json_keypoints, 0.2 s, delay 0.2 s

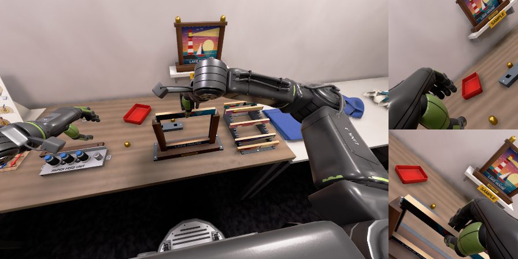R 467 -38 243, 10 7 -99, 98 13 11, 8, tips 15 35 124, 21 58 126, 4 58 125, -12 56 121, -28 54 109. L 458 292 223, 41 -10 -91, -88 21 -42, 49, tips 14 -15 124, 20 -78 126, 4 -79 125, -12 -79 122, -28 -81 109. Base. Camera 100 -10 553, 66 -10 -74, -15 -99 0
{"right": {"points": [454.6, -47.3, 361.8, 453.7, -40.3, 241.3, 480.8, -36.6, 244.4], "thumb": [15.1, 35.3, 124.2], "index": [20.8, 57.9, 125.8], "middle": [3.8, 57.7, 125.0], "ring": [-12.4, 55.5, 121.5], "little": [-27.8, 54.0, 109.2]}, "left": {"points": [408.4, 303.8, 331.4, 427.7, 299.1, 208.2, 488.1, 284.6, 237.3], "thumb": [14.5, -14.9, 124.1], "index": [20.5, -78.1, 125.6], "middle": [3.8, -78.8, 124.9], "ring": [-12.4, -78.9, 121.7], "little": [-28.0, -81.3, 108.8]}, "base": [0.0, 0.0, 0.000]}

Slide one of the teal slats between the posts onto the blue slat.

{"right": {"points": [453.4, -44.7, 348.7, 456.7, -39.6, 228.5, 476.4, -36.8, 230.8], "thumb": [14.3, 49.7, 119.2], "index": [20.7, 48.9, 122.7], "middle": [3.9, 56.2, 124.3], "ring": [-12.6, 52.1, 120.3], "little": [-27.5, 54.0, 109.0]}, "left": {"points": [408.5, 303.6, 331.5, 427.7, 299.0, 208.2, 488.2, 284.4, 237.4], "thumb": [14.6, -14.7, 124.1], "index": [20.5, -78.0, 125.6], "middle": [3.9, -78.8, 124.9], "ring": [-12.4, -78.6, 121.7], "little": [-27.9, -81.3, 108.7]}}
